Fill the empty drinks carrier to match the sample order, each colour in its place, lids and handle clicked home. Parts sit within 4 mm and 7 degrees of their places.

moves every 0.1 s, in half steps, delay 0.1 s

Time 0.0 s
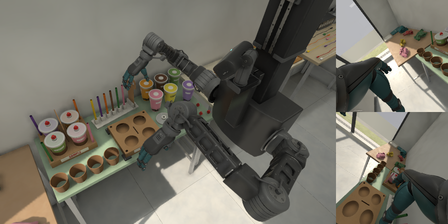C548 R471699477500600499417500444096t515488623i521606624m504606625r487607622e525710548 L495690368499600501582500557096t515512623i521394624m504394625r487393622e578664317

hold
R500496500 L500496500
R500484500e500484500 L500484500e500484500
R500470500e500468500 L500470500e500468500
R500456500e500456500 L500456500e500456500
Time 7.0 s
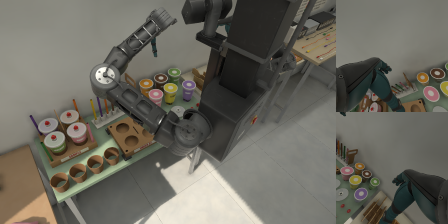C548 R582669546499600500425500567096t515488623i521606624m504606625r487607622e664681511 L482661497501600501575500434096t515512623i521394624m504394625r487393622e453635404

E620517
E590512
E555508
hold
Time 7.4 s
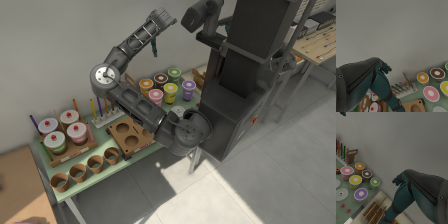C548 R582669546499600500425500567096t515488623i521606624m504606625r487607622e664681511 L482661497501600501575500434096t515512623i521394624m504394625r487393622e453635404

hold
hold
hold
hold
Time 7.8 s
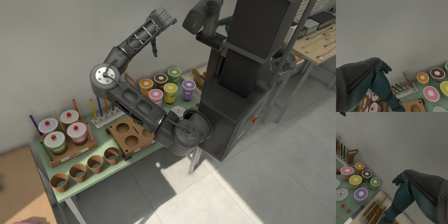C548 R582669546499600500425500567096t515488623i521606624m504606625r487607622e664681511 L482661497501600501575500434096t515512623i521394624m504394625r487393622e453635404

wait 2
Lr500501500
Li501500500m501500500r500518501
Li502500500r501548490
Li502500500m502500500r502562461
Lr502542450
hold
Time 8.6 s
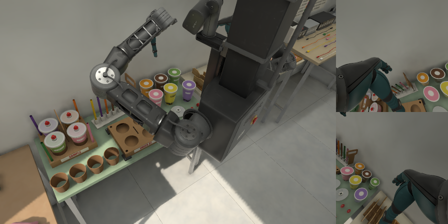C548 R582669546499600500425500567096t515488623i521606624m504606625r487607622e664681511 L482661497501600501575500434096t515512623i523395624m505394625r488445608e453635404

Lr501501482
Lr500500492
L499502498t500496501i500504501m500504500
L494514487t500493502i500506502r500500498
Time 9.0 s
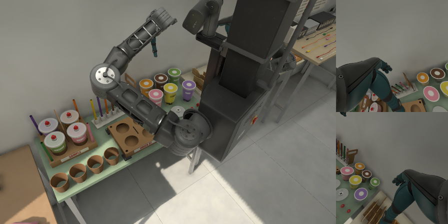C548 R582669546499600500425500567096t515488623i521606624m504606625r487607622e664681511 L482661497501600501575500434096t515512623i523394624m506394625r490460568e453635404

L487530475t500498501i501503501
L478552460t500499500
L470570446
L467580438
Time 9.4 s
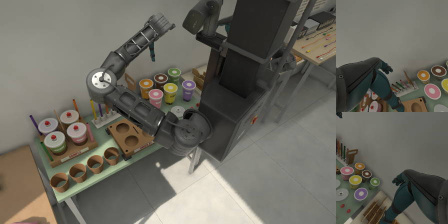C548 R582669546499600500425500566096t515488623i521606624m504606625r487607622e664681511 L480666492500600501575500434095t515509624i524399626m506398625r490460566e449638399

L465580435e466542428
L466582437e471540425
L465582435e477540422
L467582434e483540421
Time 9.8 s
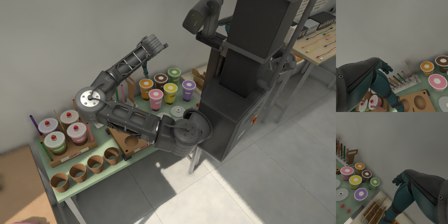C548 R582669546499600500425499567096t515488623i521606624m504606625r487607622e664681511 L472683479500600501575501434094t515508624i524399626m506398625r490460566e442647385

L468580436t500501500
L466582437
L466580437
L465580435
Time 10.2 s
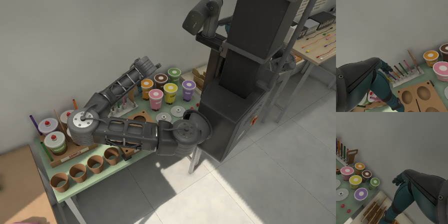C548 R582669546499600500425499566096t515488623i521606624m504606625r487607622e664681511 L464702464500600501575501434095t515508624i524399626m506398625r490460566e439658363

L466580437
L466582437e514528417
L466582437e519524417
L465580435e524522419
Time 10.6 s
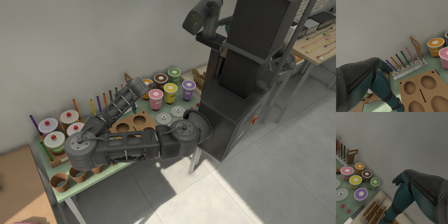C548 R582669546499600500425499567096t515488623i521606624m504606625r487607622e664681511 L458717452500600501575500434095t515508624i524399626m506398625r490460566e441664350

L465582435e527522426
L466580437
L466582437
L466582437
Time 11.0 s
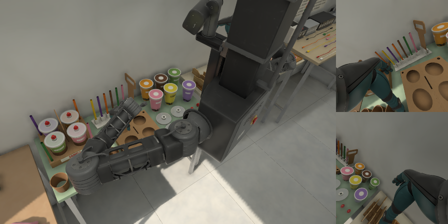C548 R582669546499600500425500567096t515488623i521606624m504606625r487607622e664681511 L451734439500600501575501434095t515508624i524399626m506398625r490460566e446668334

L468580436
L466580437
L467576438
L473562451
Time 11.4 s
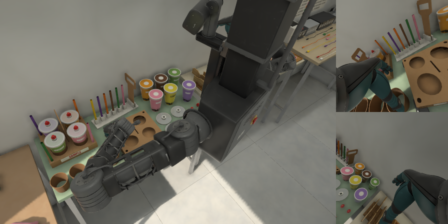C548 R582669546499600500425500566096t515488623i521606624m504606625r487607622e664681511 L444751426500600501575500434095t515508624i524399626m506398625r490460566e453670323

L480544465
R500500500 L489522483
L496508493
hold
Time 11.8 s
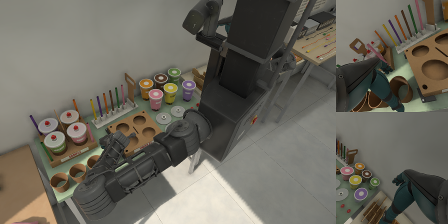C548 R582669546499600500425500567096t515488623i521606624m504606625r487607622e664681511 L440761418500600501575500434095t515508624i524399626m506398625r490460566e456671319

hold
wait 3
L499498503
hold
hold
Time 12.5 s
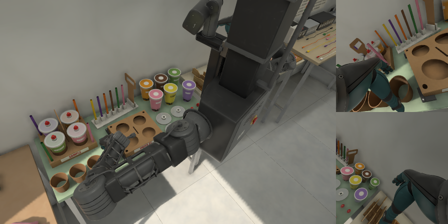C548 R582669546499600500425500567096t515488623i521606624m504606625r487607622e664681511 L440761418500600501575501434095t515508624i524399626m506398625r490460566e456671319

hold
L498516501t500497501m500501500
L496530500t500492502i499503501m500504501r500500498
L496544500t500497501i499501500m500501500r500501500
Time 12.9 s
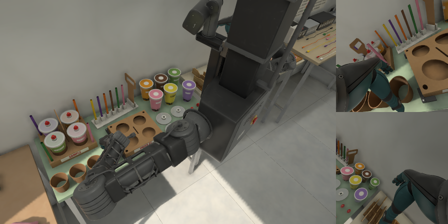C548 R582669546499600500425500567096t515488623i521606624m504606625r487607622e664681511 L440761418500600501575501434094t515508624i524399626m506398625r490460566e455671320

L497548499t500494501i500503501m500503500r500500499
L500542500t500495499i500507499m500509500r500500501
L503530501t500494499i500509499m500511500e491508518
L500516500t500495499i500507499m500511500
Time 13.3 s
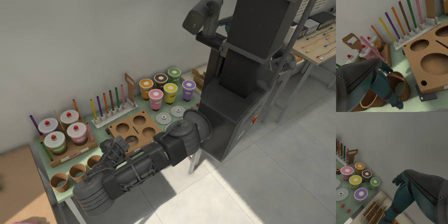C548 R582669546499600500425500567096t515488623i521606624m504606625r487607622e664681511 L439770418500600501575500434081t515499626i524404627m506403626r490460565e453674323

Lt499499500i500504500m500500499
Lt500496501i500499501m500501500r500500499
Lt500488501i500501501m500504500r500500497
Lt501484500i500505500m500507499
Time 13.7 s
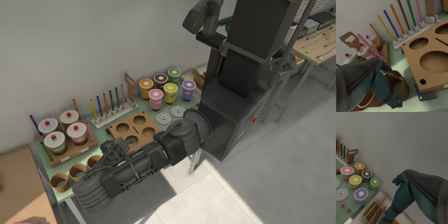C548 R582669546499600500425500567096t515488623i521606624m504606625r487607622e664681511 L439772418500600501575501434074t515498625i524409626m506409625r490460566e453674324

Li499507500m500508499r500500497
Li499508500m500509500r500500497
L500496500t500486499m500510499
L501476502i500508500r500500497
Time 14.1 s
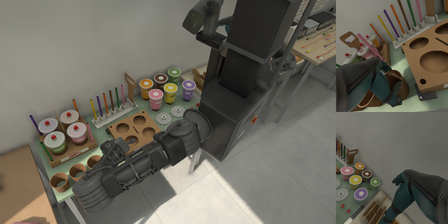C548 R582669546499600500425500567096t515488623i521606624m504606625r487607622e664681511 L439773418500600501575500434070t516495625i523410626m506410625r490460561e453674324

L503452505m500509499
L511428521t500485500r500499497
L521416541498500501500
L533430571
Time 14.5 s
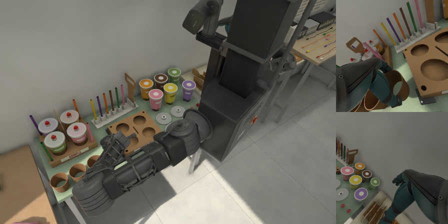C548 R582669546499600500425500566096t515488623i521606624m504606625r487607622e664681511 L441761421500600501575501434069t515495625i524411626m506411625r490459558e454672322

L543458590i499506500r500499499e456510578
L551486602
L552500604
L555510604r500499499
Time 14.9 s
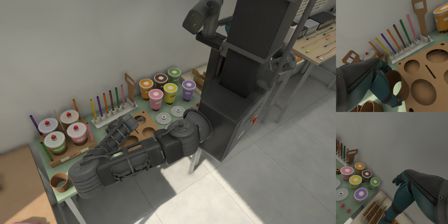C548 R582669546499600500425500567096t515488623i521606624m504606625r487607622e664681511 L450754439500600500575500434069t515495625i523411626m506411625r490458557e446674336

L553510605e478530625
L553508605e488528623
L551506606e499526622
L552508604e508524619
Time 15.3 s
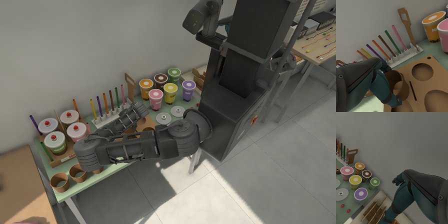C548 R582669546499600500425500567096t515488623i521606624m504606625r487607622e664681511 L462756464500600500575500434069t515495625i523411626m506411625r490457556e441682368

L550508600
L541506580
L528504555
L514502527
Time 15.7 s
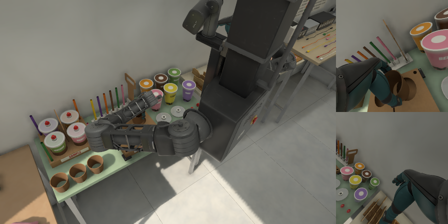C548 R582669546499600500425500567096t515488623i521606624m504606625r487607622e664681511 L470757480500600500575500434069t515495625i523411626m506411625r490457556e444686384

hold
L500500500
hold
L500502500
L502518499503500501500
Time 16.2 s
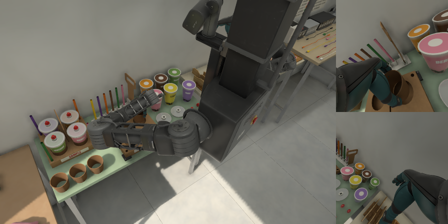C548 R582669546499600500425500566096t515488623i521606624m504606625r487607622e664681511 L471757482500600500575500434069t515495625i523411626m506411625r490457556e445687388

L502536499e505514502
L502552499e508518507
L499556503
L498550501
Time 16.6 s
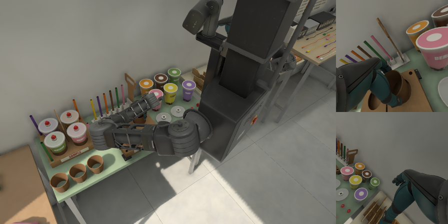C548 R582669546499600500425500567096t515488623i521606624m504606625r487607622e664681511 L471764482500600501575501434069t515495625i523411626m506411625r490457556e446689388

L500536500t501488500i500504500m500506500
L500518500t500496500i500501500m500502500
Lt500501500i500499500m500499500
Lt500503500i500497500m500497500
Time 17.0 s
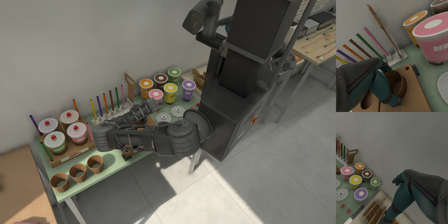C548 R582669546499600500425500567096t515488623i521606624m504606625r487607622e664681511 L471771482500600501575501434070t516495625i524411626m506410625r490457556e448693389

Lt500505500i500495500m500495500
Lt500508500i500492500m500492500r500502504
Lt500506500i500495500m500494500r500503506
Lm500497500r500502507
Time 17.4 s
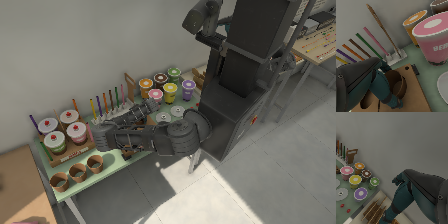C548 R582669546499600500425500567096t515488623i521606624m504606625r487607622e664681511 L471771482500600501575501434082t515502625i524404626m506404625r490458557e448693389

Lr500500506
Lr500500504
hold
Lr500500501
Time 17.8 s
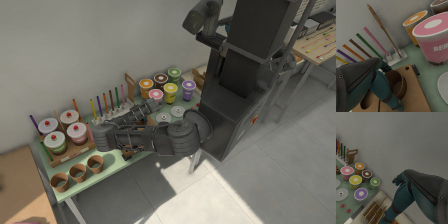C548 R582669546499600500425500567096t515488623i521606624m504606625r487607622e664681511 L471771482500600501575501434088t515505625i524402626m506401625r490460565e448693389

hold
L500498500
L500480500
L498460496t500503500i500496500m500497500
L485446479e482470473
L469448455e475462450
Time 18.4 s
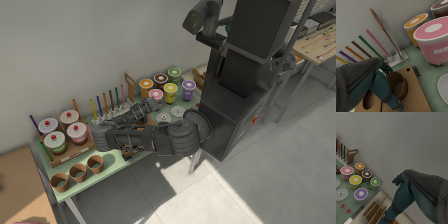C548 R582669546499600500425500567096t515488623i521606624m504606625r487607622e664681511 L471767482500600501575501434090t515506625i524401626m506400625r490460566e447692388

L453468429498498501500e475468423
L443490414500496500500e480474407
L440500407e486474397
L438500408500496500500e493474396
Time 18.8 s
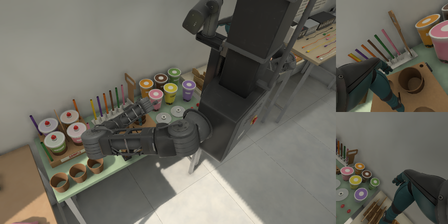C548 R582669546499600500425499566096t515488623i521606624m504606625r487607622e664681511 L462760469499600501576501435094t515508624i524398626m506398625r490460566e442685374

L438500408e501474394
L440502407499498498500e509472397
L440502407499496498500
L440502407
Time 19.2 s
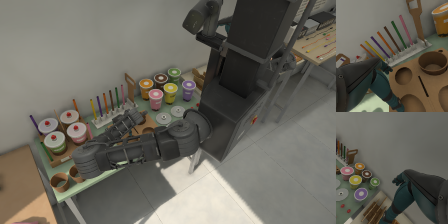C548 R582669546499600500425499566096t515488623i521606624m504606625r487607622e664681511 L450760450499600501577501437094t515508624i524398626m506398625r490460566e442679352

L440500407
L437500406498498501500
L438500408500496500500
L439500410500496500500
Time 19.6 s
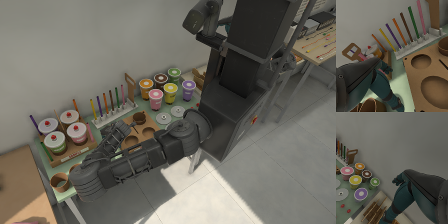C548 R582669546499600500425499566096t515488623i521606624m504606625r487607622e664681511 L437761430499600501578501438094t515508624i524398626m506398625r490460566e448674331

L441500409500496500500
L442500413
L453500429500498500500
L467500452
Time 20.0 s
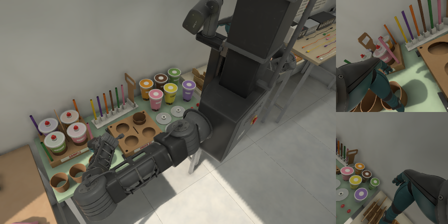C548 R582669546499600500425499566096t515488623i521606624m504606625r487607622e664681511 L425761412499600501580501440094t515508624i524398626m506398625r490460566e457669317

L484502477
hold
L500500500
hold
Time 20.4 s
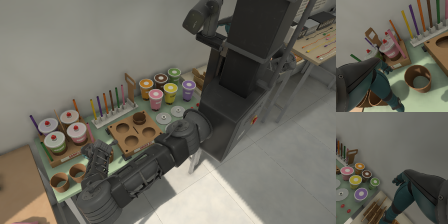C548 R582669546499600500425500567096t515488623i521606624m504606625r487607622e664681511 L420761405499600501580501440094t515508624i524398626m506398625r490460566e461667313

L502498504
L511500517
L522500531
L540500552499498498500
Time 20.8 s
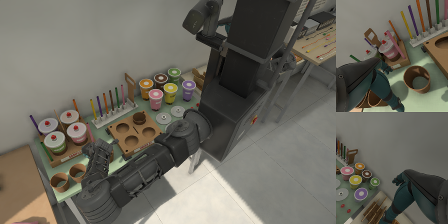C548 R582669546499600500425500567096t515488623i521606624m504606625r487607622e664681511 L422761407499600501580501440094t515508624i524398626m506398625r490460566e460667313

L547500562
L543500559e469514545
L530500541e477506534
L514500520
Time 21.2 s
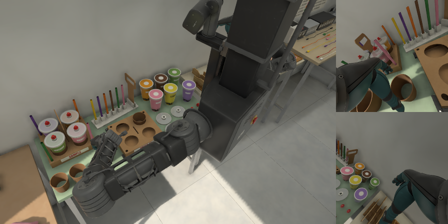C548 R582669546499600500425500567096t515488623i521606624m504606625r487607622e664681511 L430761419500600500581500441094t515508624i524398626m506398625r490460566e454671321

hold
L502500499
hold
L500502500t500499500i500501500m500501500
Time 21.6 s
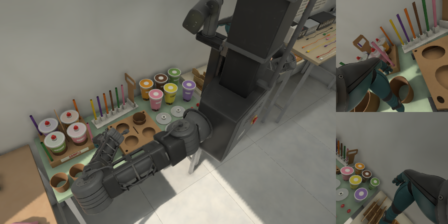C548 R582669546499600500425500567096t515488623i521606624m504606625r487607622e664681511 L431761420500600500581500441094t515508624i524398626m506398625r490460566e453671323

L500514500t500495501m500503500
L502530499501502502500t500499500m500501500
L502542499
L500546500t500496499i500505499m500506500
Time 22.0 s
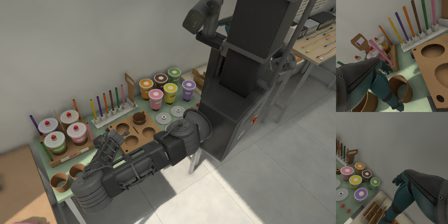C548 R582669546499600500425500567096t515488623i521606624m504606625r487607622e664681511 L432765420499600501580501440090t515505625i524399626m506400625r490460566e452672324

L501540502t500489500i500511500m500512500
L500528500t500489500i500511500m500512500
L500514500t499496500i500501500m500501500
L499506498t500494500i500501500m500502500r500500499
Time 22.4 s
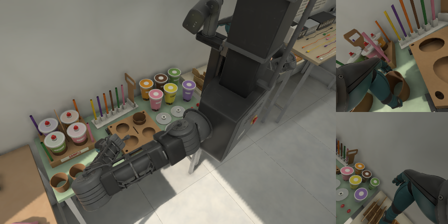C548 R582669546499600500425500567096t515488623i521606624m504606625r487607622e664681511 L432772420499600501580501440073t516498624i524410626m506409625r490460566e451675327

Lt500487501i500504501m500505500r500500497
Lt501484500i499507500m500509499
Li499507500r500500497
Lt500484499i499509500m500511499r500500497
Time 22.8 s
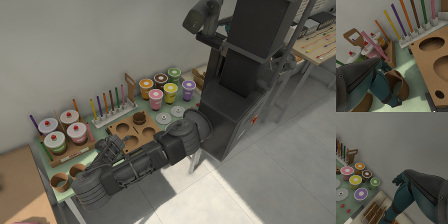C548 R582669546499600500425500567096t515488623i521606624m504606625r487607622e664681511 L432772420499600501580501440070t516495625i524410626m506409625r490460563e451675327

Lt500483499i500509500
L500496500r500500497
L501480502
L504458504r500499497
